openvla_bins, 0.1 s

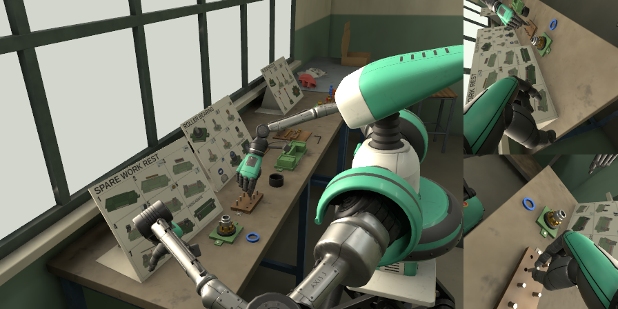R 67 137 1415, -7 86 50, -41 43 -80, 0, tips 15 37 125, 16 55 126, 6 43 69, -10 41 61, -21 41 55. L -175 256 971, -37 78 50, -41 34 -84, 39, tips 15 -10 125, 15 -83 126, 6 -44 74, -10 -40 66, -22 -39 59. Base. Camera 782, -3 -91 -42

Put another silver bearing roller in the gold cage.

120 128 115 126 128 128 0 128 128 128 128 128 128 128 128 128 128 128 128 128 128 128 128 128 128 128 128 128 103 128 128 128 128 128 128 128 128 128 128 128 128 128 128 128 128 128 128
